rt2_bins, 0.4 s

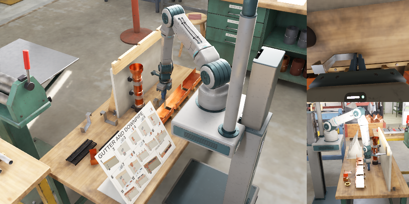R 457 -203 28, 7 0 -100, -1 -100 0, 3. Base. Camera -311 1072 1211, 43 -64 -64, -85 -53 -4

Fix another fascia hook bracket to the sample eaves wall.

0 127 128 143 128 128 128 255 128 128 128
